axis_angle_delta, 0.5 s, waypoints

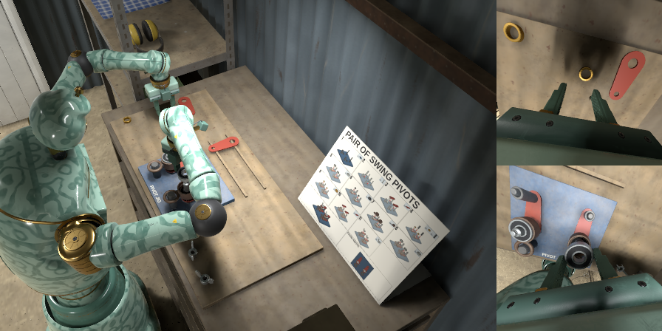R 425 -54 164, 1 0 -100, 53 -85 0, 52. L 486 342 69, -1 0 -100, 100 4 -1, 47. Base. Camera 207 -960 1233, 28 59 -75, 90 -44 -1

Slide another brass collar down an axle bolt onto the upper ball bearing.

right position: -0.5 -0.2 -1.2; rotation: 0.28 0.72 0.63 0.7; gripper: 4.1
left position: 0.7 2.3 -0.8; rotation: 0.57 -0.81 0.12 0.7
base: 0.0 0.0 0.0
